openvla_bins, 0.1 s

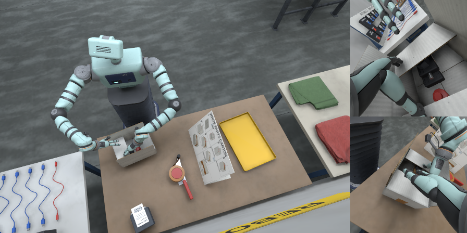R -463 194 1346, -27 32 91, 95 -8 31, 41, tips 58 73 73, 28 123 78, 4 132 82. L -289 234 1419, 2 43 90, 78 -57 25, 81, tips 13 31 89, 17 -110 90, 3 -111 90. Base. Camera 1480, -2 -43 -90

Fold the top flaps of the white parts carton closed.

119 112 124 125 130 135 131 128 128 128 128 128 128 128 128 128 128 128 128 128 128 128 255 128 128 128 128 128 128 128 128 129 128 128 128
